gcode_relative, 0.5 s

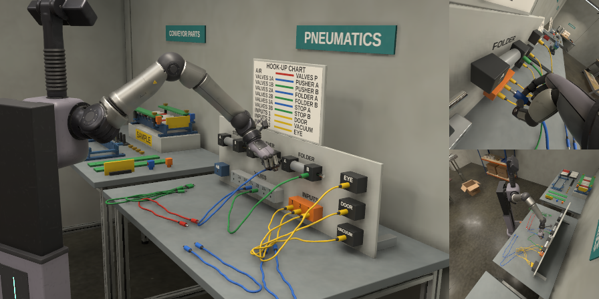R 407 -593 1030, 27 -16 -95, -51 -86 0, 3, tips 15 27 90, 15 47 92, 5 39 52, -9 37 47. Base. Camera -1099 -1292 1488, 84 49 -23, 51 -86 1

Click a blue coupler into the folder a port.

G91 G1 X9.7 Y-6.0 Z0.6 A0.8 B1.4 C0.7 S0.2
